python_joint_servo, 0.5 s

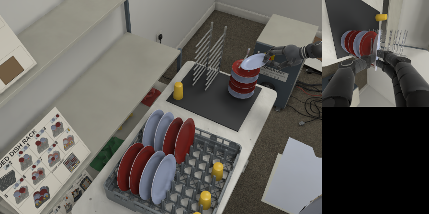R joints 81 73 -86 107 -33 -5 89, 883 -402 1049, 68 41 -60, 51 31 80, 0, tips 0 -10 175, 15 9 178, -15 9 178. Torso joints 721. Base. Camera -46 712 2219, 58 -30 -75, -47 -88 -1
arm.servo_j([1.416, 1.269, -1.501, 1.875, -0.583, -0.093, 1.545])
arm.gripper.move(0.000)
arm.move_thumb(0.000, -0.010, 0.175)
arm.move_index(0.015, 0.009, 0.178)
arm.move_middle(-0.015, 0.009, 0.178)
torso.move(0.721)
base.move(0.000, 0.000, 0.000)

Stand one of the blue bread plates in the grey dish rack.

arm.servo_j([1.677, 1.111, -1.521, 1.761, -1.140, 0.106, 1.396])
arm.move_thumb(0.000, 0.013, 0.163)
arm.move_index(0.015, -0.011, 0.168)
arm.move_middle(-0.015, -0.009, 0.169)
torso.move(0.718)
base.move(0.000, 0.000, -0.002)
